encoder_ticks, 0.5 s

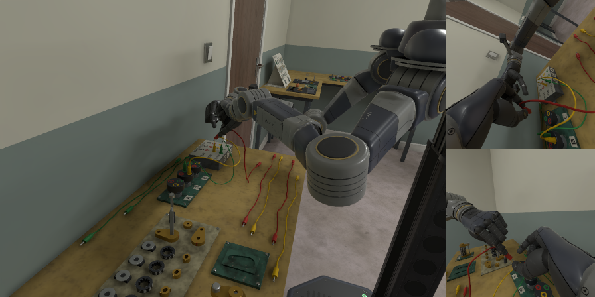R joints 1 44 -7 55 84 -77 -36, 573 43 1007, -28 78 -56, 65 58 49, 8, tips 15 30 124, 15 63 126, 7 43 74, -10 41 64, -22 39 59. L joints 56 72 -90 103 78 -32 -41, 544 89 1011, 55 -15 -82, -21 93 -31, 0, tips 15 -36 124, 16 -54 125, 6 -45 65, -10 -41 58, -21 -41 52. Torso joints 601. Base. Camera 268 914 1333, 28 -87 -40, -94 -33 6
2056,2547,1971,2678,3002,1171,1635,8,15,30,124,15,63,126,7,43,74,-10,41,64,-22,39,59,2689,2862,1024,3220,2940,1682,1585,0,15,-36,124,16,-54,125,6,-45,65,-10,-41,58,-21,-41,52,601,0,0,2048

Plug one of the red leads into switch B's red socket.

2078,2583,1926,2702,2909,1196,1501,8,16,30,124,15,63,126,7,43,74,-10,40,65,-22,39,59,2599,2918,1066,3072,2995,1591,1709,1,16,-44,122,17,-47,123,6,-45,65,-10,-41,58,-21,-41,52,602,0,0,2048
